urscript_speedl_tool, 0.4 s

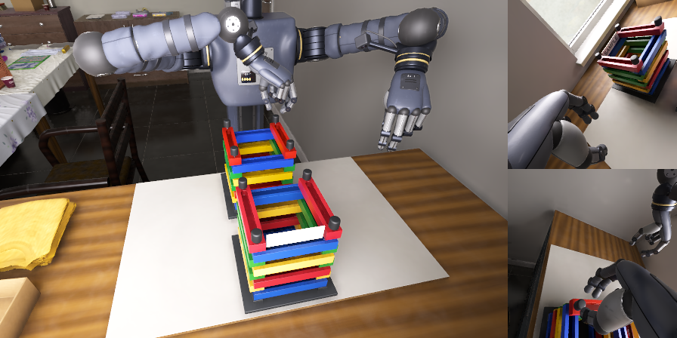R 59 323 694, 1 100 4, 97 0 -24, 22, tips 15 28 124, 24 65 125, 6 65 125, -10 42 57, -22 42 51. L 281 317 523, 0 100 0, 30 0 95, 41, tips 16 -19 124, 24 -74 125, 6 -75 125, -10 -41 66, -21 -39 59. Base. Camera 564, 0 61 79, 100 0 0

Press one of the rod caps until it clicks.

speedl(in_tool([0.001, -0.002, -0.022, 0.00, 0.00, 0.00]), a=5) # right
rq_move(147) # right
set_thumb([0.000, -0.003, 0.000]) # right
set_index([0.000, 0.003, 0.000]) # right
set_middle([0.000, 0.004, 0.000]) # right
set_ring([0.000, -0.003, 0.013]) # right
set_little([0.000, 0.001, 0.007]) # right
speedl(in_tool([-0.001, -0.001, 0.000, 0.00, 0.01, -0.02]), a=5) # left
rq_move(145) # left
set_thumb([0.000, 0.000, 0.000]) # left
set_index([0.000, 0.000, 0.000]) # left
set_middle([0.000, 0.000, 0.000]) # left
set_ring([0.000, 0.000, 0.000]) # left
set_little([0.000, 0.000, 0.000]) # left
set_base([0.000, 0.000, 0.000])
